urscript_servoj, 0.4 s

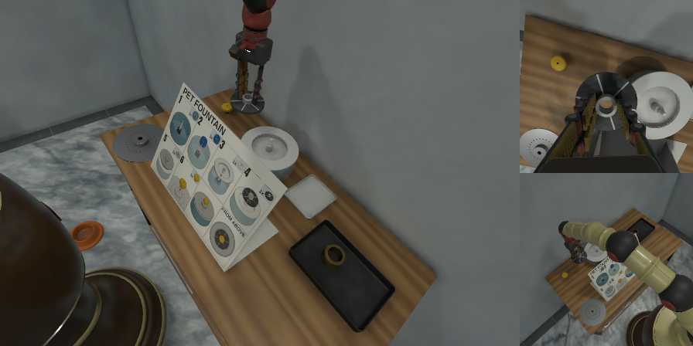R joints 12 50 17 57 0 56 -12, 782 -155 196, 0 0 -100, 0 -100 0, 35. Torso joints 327. Base. Camera 190 -510 687, 56 25 -79, 54 -83 12
servoj([0.2046, 0.8682, 0.2963, 0.9924, 0.0001, 0.9776, -0.2039])
rq_move(188)
set_torso([0.327])
set_base([0.000, 0.000, 0.0000])

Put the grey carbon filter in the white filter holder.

servoj([0.3250, 0.8209, 0.3020, 1.0272, -0.0020, 0.9914, -0.3222])
rq_move(255)
set_base([0.000, 0.000, 0.0003])
